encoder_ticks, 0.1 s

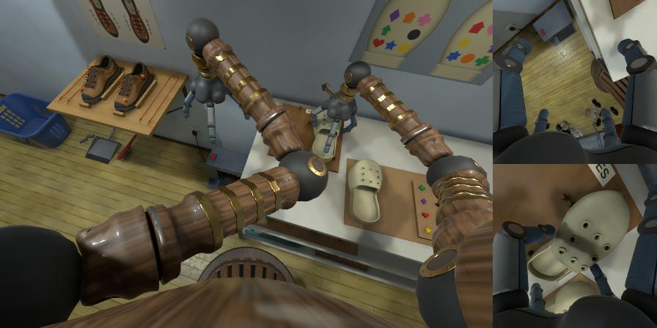R joints 51 57 -81 82 56 -93 132, 738 -352 79, 0 0 -100, -25 -97 0, 106, tips 0 -63 179, 144 0 160, 0 63 179, -139 0 164. L joints -63 67 80 110 -70 -107 48, 634 126 258, 0 0 -100, 0 -100 0, 195, tips 0 110 179, 110 0 179, 0 -110 179, -110 0 179. Torso joints 430. Base. Camera 104 -1 856, 48 2 -88, 4 -100 0
2628,2696,1124,2978,2686,994,3551,106,0,-63,179,144,0,160,0,63,179,-139,0,164,1333,2806,2956,3298,1248,834,2594,195,0,110,179,110,0,179,0,-110,179,-110,0,179,430,0,0,2048

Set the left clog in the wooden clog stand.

2639,2714,1137,3022,2699,957,3570,107,0,-63,179,146,0,158,0,63,179,-143,0,160,1332,2806,2956,3299,1248,834,2594,195,0,110,179,110,0,179,0,-110,179,-110,0,179,430,0,0,2048
